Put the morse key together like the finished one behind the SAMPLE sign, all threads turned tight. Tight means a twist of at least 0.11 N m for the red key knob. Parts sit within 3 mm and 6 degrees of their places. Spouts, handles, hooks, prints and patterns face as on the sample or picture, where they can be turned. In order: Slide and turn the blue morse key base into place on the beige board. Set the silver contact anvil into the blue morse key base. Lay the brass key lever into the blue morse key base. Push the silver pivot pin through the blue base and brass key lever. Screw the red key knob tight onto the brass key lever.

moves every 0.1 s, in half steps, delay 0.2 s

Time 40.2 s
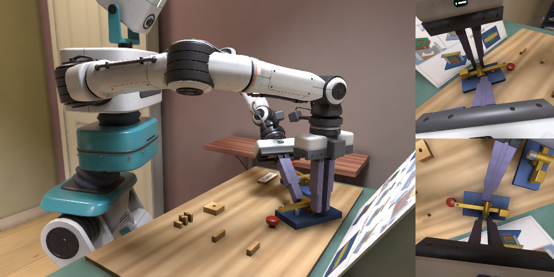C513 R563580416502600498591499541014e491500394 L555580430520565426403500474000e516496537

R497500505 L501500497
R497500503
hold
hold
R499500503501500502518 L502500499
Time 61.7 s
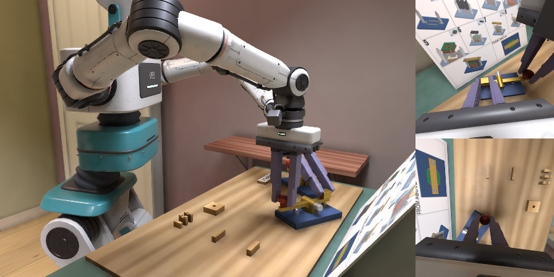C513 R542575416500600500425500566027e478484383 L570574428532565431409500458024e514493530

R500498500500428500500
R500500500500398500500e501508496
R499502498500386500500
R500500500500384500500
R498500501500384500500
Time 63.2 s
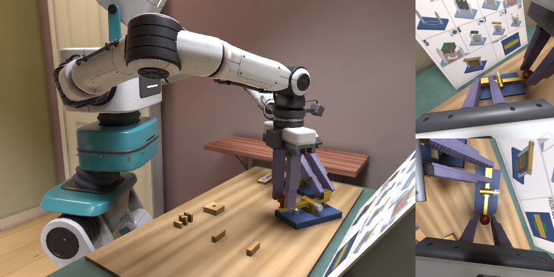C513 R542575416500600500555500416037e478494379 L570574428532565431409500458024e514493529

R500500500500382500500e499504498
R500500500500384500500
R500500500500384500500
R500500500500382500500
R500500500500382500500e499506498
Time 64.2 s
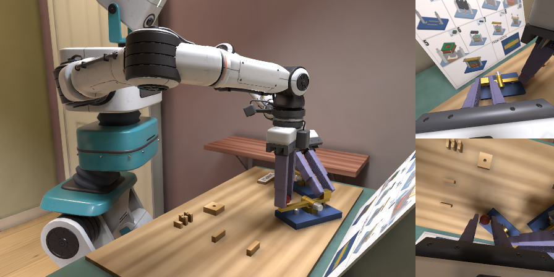C513 R542575416500600500532500595037e478498378 L570574428532565431409500458024e514493529

R500500500500452500500
R500500500500492500500
R500500500500528500500
R500502500500570500500e501488504
R500502500500602500500
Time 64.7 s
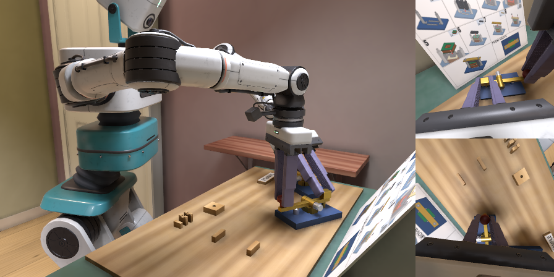C513 R542575416501600500485500599027e478499377 L570574428532565431409500458024e514493529

R500500500501614502493
R500500500501618502500
R500502500500618500504
R500502500500618500500
R500500500500618500500e501488504
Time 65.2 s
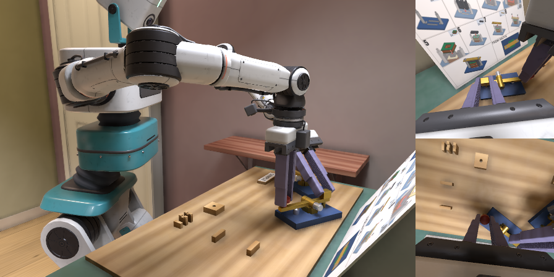C513 R542575416500600500574500567027e478497378 L570574428532565431409500458024e514493530

R500500500501616502500
R500500500501616502500
R500502500500618500500
R500500500498618501500e502486506
R500500500499618503500
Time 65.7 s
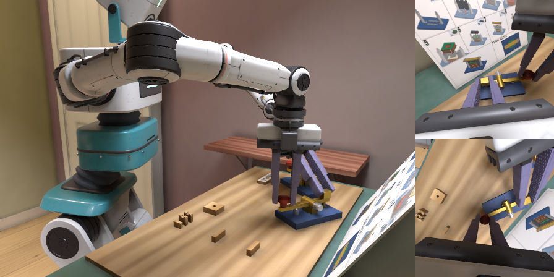C513 R542575416500600501593500462027e478495378 L570574428532565431409500458024e514493529

R500500500500618500500
R500502500500616500500
R500500500500616500500e502486506
R500500500500618500500
R500500500500618500500
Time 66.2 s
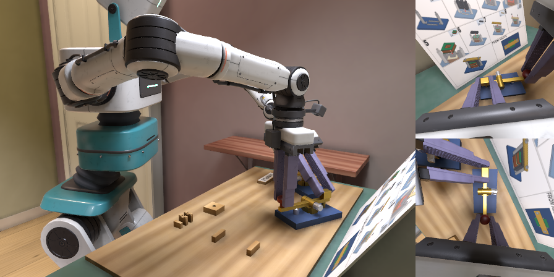C513 R542575416500600501506501400027e478492379 L570574428532565431409500458024e514493529

R500500500500616500500
R500500500501616502500e503484510
R500500500501618502500
R500500500500618500500
R500500500498618501500
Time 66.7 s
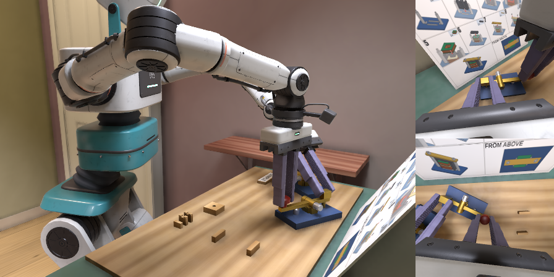C513 R542575416500600501413501451027e478488381 L570574428532565431409500458024e514493529

R500500500501618502500
R500500500500612500500e504482511
R500500500500582500500
R500500500501550502500
R500500500501524502500
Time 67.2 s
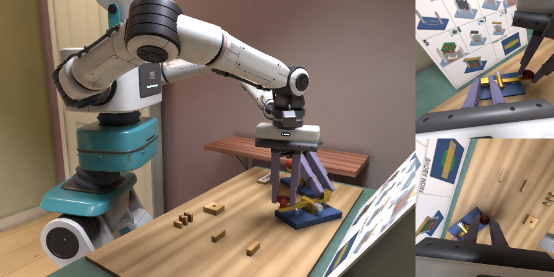C513 R542575416501600500415501553027e478484383 L570574428532565431409500458024e514493530

hold
hold
R500500500498484501510
R500500500498462501500
R500500500500428500500
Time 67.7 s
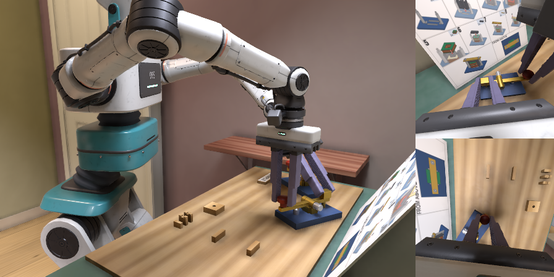C513 R542575416500600500423500564027e478484383 L570574428532565431409500458024e514493529

R500500500500400500500
R497500499501386502500
R500500500500382500500e501510496
R500500500500384500500
R500500500500384500500
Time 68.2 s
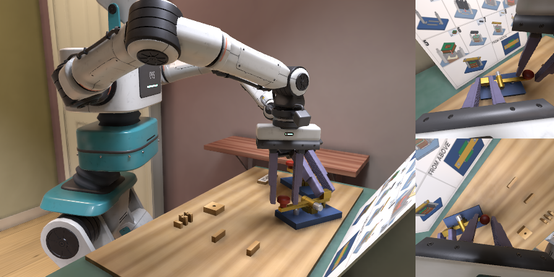C513 R542575416500600501401500487037e478488381 L570574428532565431409500458024e514493529

R500502500500382500500
R500500500500382500500
R500500500500384500500e499508496
R500500500500384500500
R500500500500382500500
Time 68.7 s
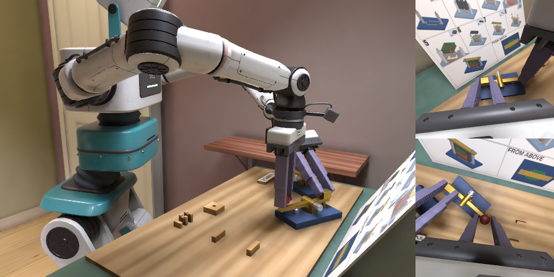C513 R542575416500600500469500405037e478491380 L570574428532565431409500458024e514493529

R500500500500382500500
R500500500500384500500e499506498
R500500500500384500500
R500500500500382500500
R500500500500382500500
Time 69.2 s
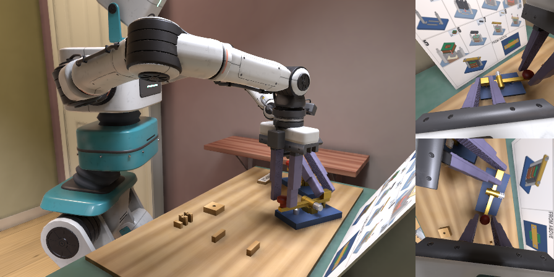C513 R542575416500600500572500430037e478494379 L570574428532565431409500458024e514493529

R500500500500384500500e499504498
R500500500501384502500
R500500500501382502500
R500502500500382500500
R500500500500384500500e500500500
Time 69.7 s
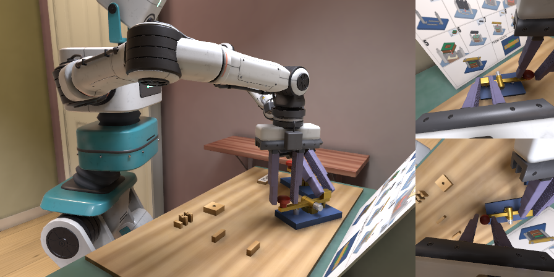C513 R542575416499600500594501534037e478497378 L570574428532565431409500458024e514493529

R500500500500384500500
R502498499500382500500
R500500500500388500485
R500500500500418500500
R500500500500454500500
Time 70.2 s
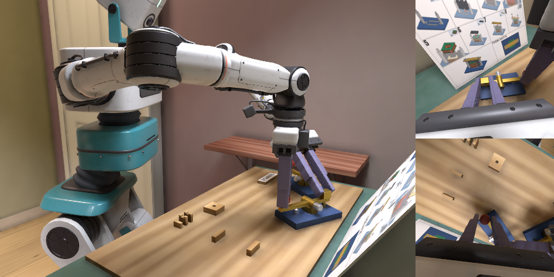C513 R542575416500600500511500599037e478498378 L570574428532565431409500458024e514493529

R500500500500492500500
R500500500500528500500
R500500500500566500492e498490501
R500500500500596500500
R500500500500608500500
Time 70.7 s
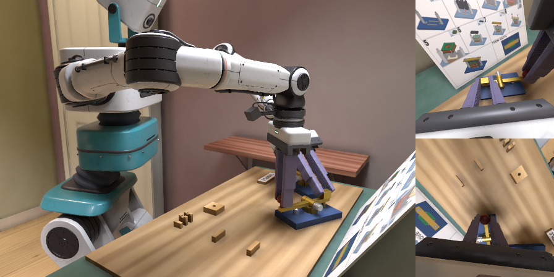C513 R542575416500600500491500600027e478499377 L570574428532565431409500458024e514493529

R500500500500610500500
R500500500500610500500e501490504
R500500500500610500500
R500500500500610500500
R500500500498610501500
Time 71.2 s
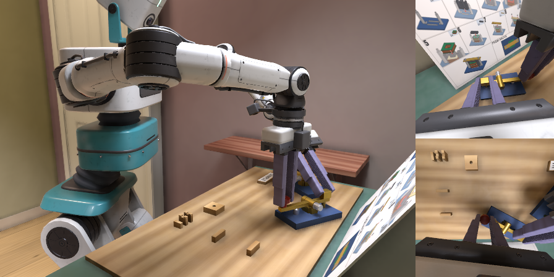C513 R542575416500600500584500554027e478496378 L570574428532564431409500458024e514493530

R500500500498610501500
R500500500500610500500e501488504
R500502500500610500500
R500500500501610502500
R500500500501610502500
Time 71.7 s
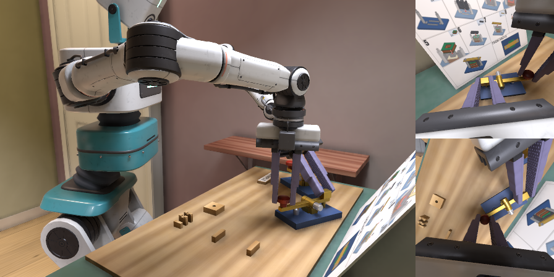C513 R542575416500600500593500463027e478495378 L570574428532564431409500458024e514493530

R500500500498610501500e502488506
R500500500498610501500
R500500500501610502500
R500500500501610502500e502486506
R500500500500604500500
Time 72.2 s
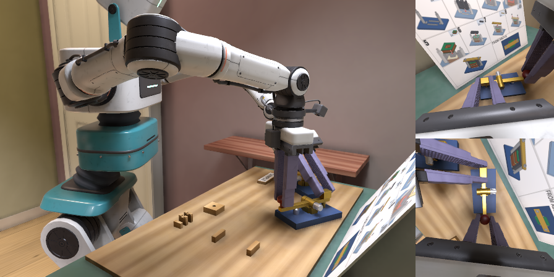C513 R542575416500600500504500400027e478492379 L570574428532565431409500458024e514493529

R500500500498578501500
R500500500500548500500
R500500500500524500500
hold
hold
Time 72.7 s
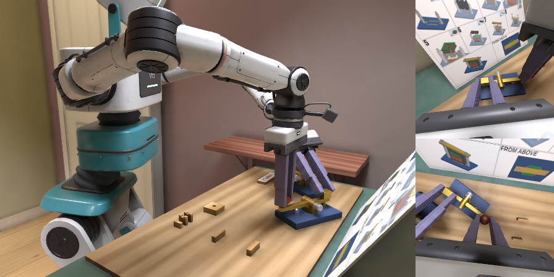C513 R542575416501600501437501423027e478490380 L570574428532565431409500458024e514493529

R500500500501516502500
R500500500501536502500
R500500500500566500500
R500500500500596500500
R500500500500608500500e503482510
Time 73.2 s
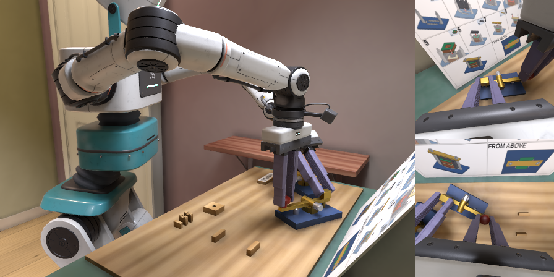C513 R542575416500600501422501438027e478489380 L570574428532565431409500458024e514493529

R500500500501610502500
R500500500501612502500
R500500500500606500500
R500500500498580501500
R500500500500550500500
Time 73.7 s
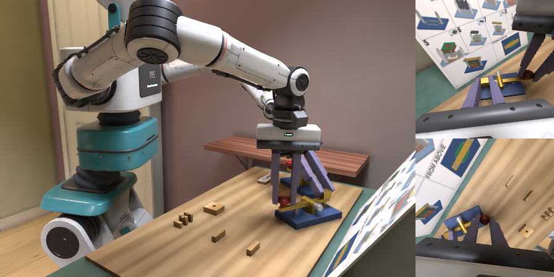C513 R542575416501600500406500535027e478486382 L570574428532565431409500458024e514493529

R500500500500524500500
hold
hold
R500500500500484500510
R500500500500464500500
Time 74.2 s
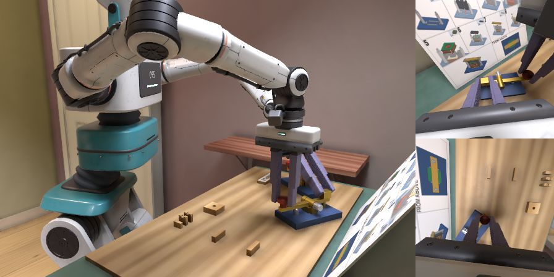C513 R542575416501600500423501563027e478485382 L570574428532565431409500458024e514493529

R500500500501430502500
R500500500500402500500e501508497
R500500500500390500500
R500498500500388500500
R500500500500388500500
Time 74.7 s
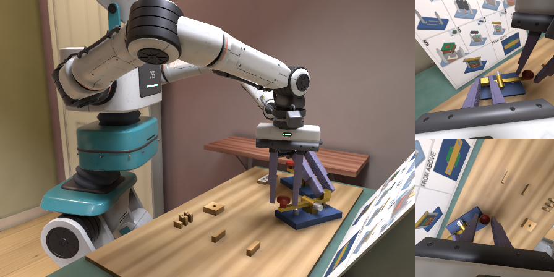C513 R542575416500600501400500508037e478487381 L570574428532565431409500458024e514493529

R500502500500386500500
R500500500500386500500
R500500500500388500500e497504497
R500500500499388498500
R500500500500392500485
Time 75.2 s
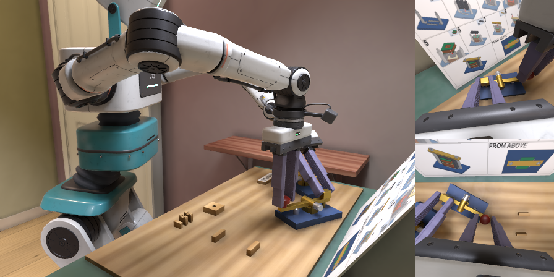C513 R542575416500600501446500416037e478491380 L570574428532565431409500458024e514493529

R500500500500420500500
R500500500500454500500
R500500500500492500500
R500500500500526500500
R500500500500562500500
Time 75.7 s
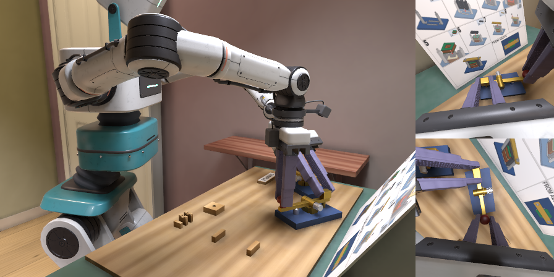C513 R542575416500600500515500401027e478492379 L570574428532565431409500458024e514493529

R500500500500588500493e499486504
R500500500500598500500
R500500500500598500500
R500500500500598500500
R500500500500600500500
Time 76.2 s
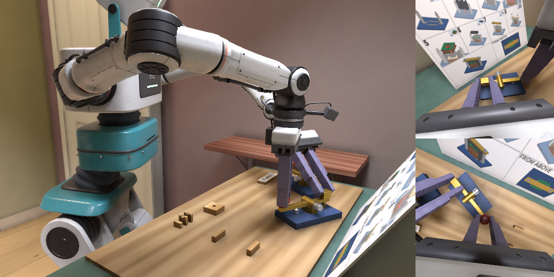C513 R542575416500600500447500415027e478490380 L570574428532565431409500458024e514493529

R500500500500600500500
R500500500500600500500e502484508
R500500500498600501500
R500500500498594501500
R500500500500572500500
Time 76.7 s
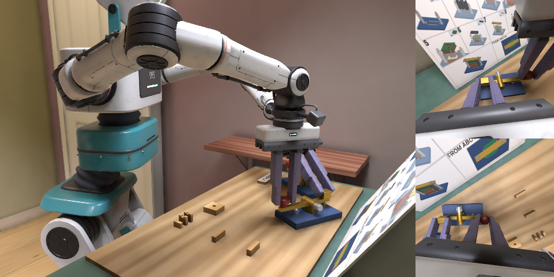C513 R542575416500600501400500494027e478487381 L570574428532565431409500458024e514493530

R500500500500546500500
R500500500498522501500
R500500500498508501500
hold
hold
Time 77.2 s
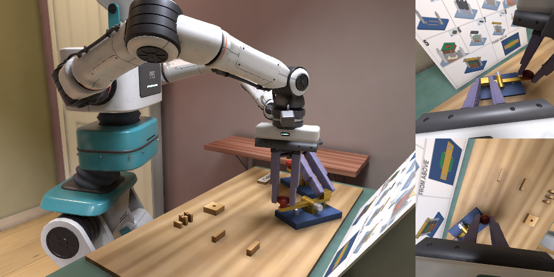C513 R542575416501600500409500541027e478486382 L570574428532564430409500458024e514493530

R500500500500484500510
R500500500500462500500
R500500500498432501500
R500500500498404501500
R500500500500390500500e501508497
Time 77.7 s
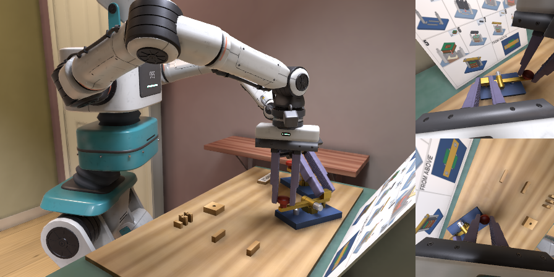C513 R542575416501600500403500522027e478487381 L570574428532565431409500458024e514493530

R499500498500388500500
R500500500500388500500
R500502500500388500500
R500500500500388500500
R500500500500394500485
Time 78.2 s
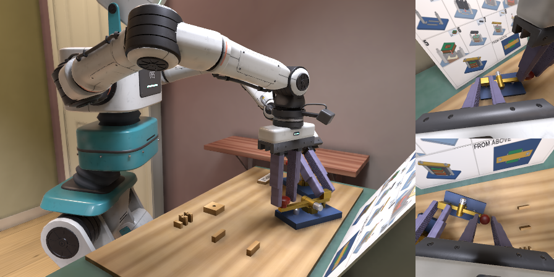C513 R542575416500600501432500427037e478491380 L570574428532565431409500458024e514493529

R500500500500420500500e500502500
R500500500500452500500
R500500500500492500500
R500500500500528500500
R500500500500568500500
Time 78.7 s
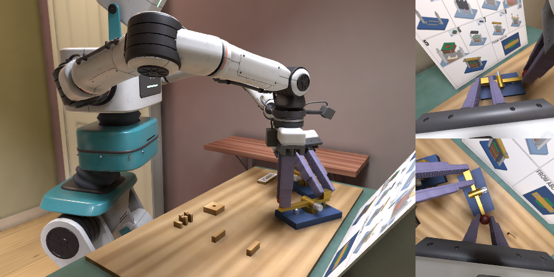C513 R542575416500600500497500400027e478492379 L570574428532565431409500458024e514493529

R500500500500598500493
R500498500500610500500
R500498500500612500500e500482506
R500500500500612500500
R500498500500614500500
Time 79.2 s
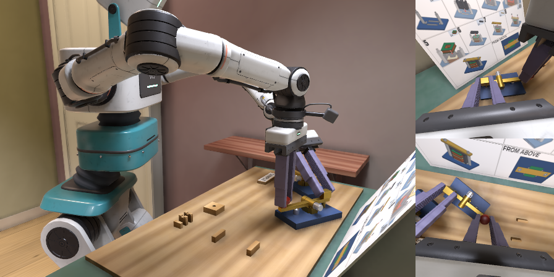C513 R542575416500600501427500431027e478490380 L570574428532565431409500458024e514493530

R500498500498618501500
R501500502498614501490
R503498503500588500500
R503500501502556499500
R505498503502532499500e499490504
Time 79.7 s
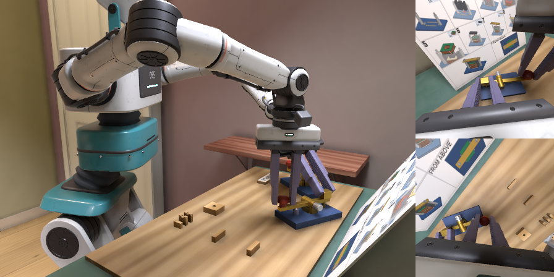C513 R541575415500600500403500523028e478487381 L570574428531564430408500460024e515494531

hold
R505498503499508498500
hold
R505498503499506498504
hold
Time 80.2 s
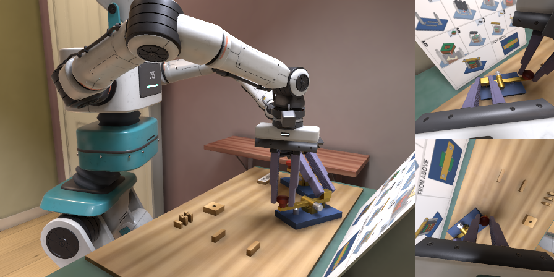C513 R541575415500600500408500539027e478485382 L570574428531564430408500460024e514494531

hold
R505498503501506497523
hold
hold
R499502498
hold
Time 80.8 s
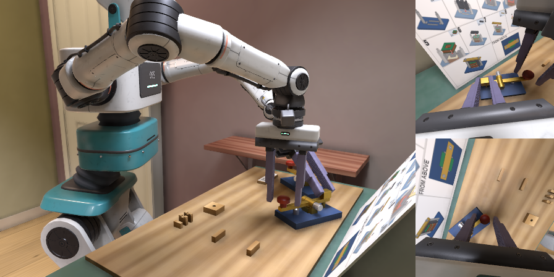C513 R542575416501600500409501541050e478485382 L570574428532565431409500458024e514493529

hold
hold
R500490500 L500500500500500500521
R500476500
R498458501
R492444502
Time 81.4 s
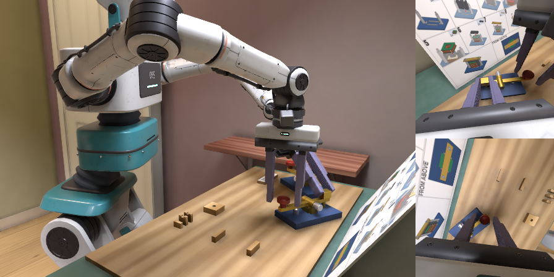C513 R542573416501600500409501541050e477484382 L570574428532565431409500458024e514493529

R474436504
R456438506
R446448507 L496492508
R446460509 L493482517
R460472506 L489470526
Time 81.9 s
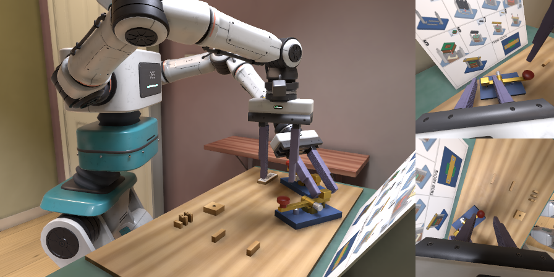C513 R535558417501600500409501541050e469478378 L570574428532565431409500458045e514492530

R476484503 L485460532
R488494502 L485446532
L486440530
R500500500 L490452520
L493470511
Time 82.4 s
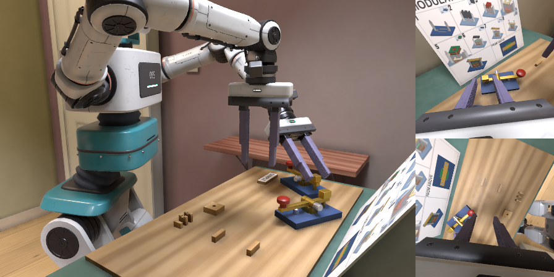C513 R527552418501600500409501541050e465476376 L567563436533564431409501458045e511478538

L497486505
L499496503
hold
hold
hold
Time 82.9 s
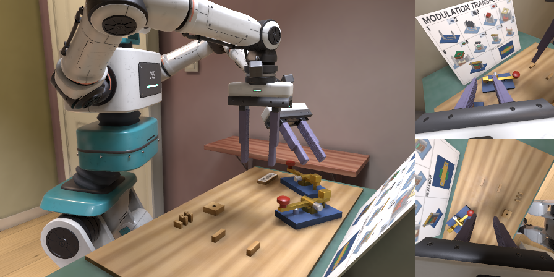C513 R527552418501600500409501541050e465476376 L565557438532565431409500458045e510475540

hold
hold
hold
hold
hold
